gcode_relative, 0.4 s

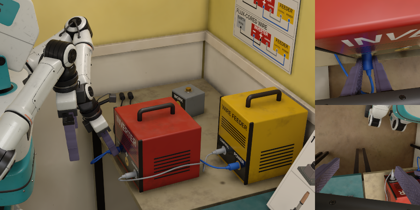R 283 -250 329, 5 10 -99, -2 99 10, 128. L 400 111 55, 37 10 -92, 26 -96 0, 21. Base. Camera 342 -1453 1066, 12 87 -47, 99 -14 0

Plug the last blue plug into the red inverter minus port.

T2 G91 G1 X-20.3 Y-2.3 Z32.1 A-0.4 B0.0 C-1.4 S61.5
M100 (base) 0.5 0.1 0.0
